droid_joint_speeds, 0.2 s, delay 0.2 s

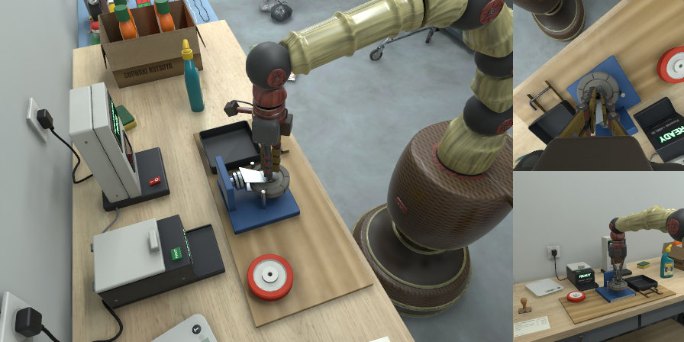R joints 0 21 16 64 0 78 -147, 700 1 119, 0 0 -100, 55 84 0, 9. Torso joints 48. Camera 890 508 754, -19 -61 -77, -94 33 -3

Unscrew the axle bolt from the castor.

[0.00, -0.01, 0.00, 0.01, 0.00, -0.01, -0.08, 0.82, 0.000]
